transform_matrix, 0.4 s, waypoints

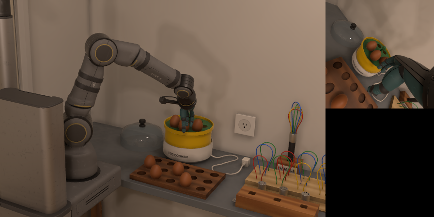R 423 -220 1023, 1 0 -100, 98 18 1, 52, tips 12 7 105, 18 72 106, 3 72 105. Base. Camera -1159 -934 1701, 84 43 -33, 47 -88 3
matrix: -0.181 0.983 0.005 0.423 0.983 0.181 0.000 -0.220 -0.001 0.005 -1.000 1.023; gripper: 0.052; thumb: 0.012 0.007 0.105; index: 0.018 0.072 0.106; middle: 0.003 0.072 0.105
base: 0.000 0.000 0.000

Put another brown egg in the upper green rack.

matrix: -0.147 0.989 0.000 0.362 0.989 0.147 0.003 -0.223 0.003 0.001 -1.000 0.946
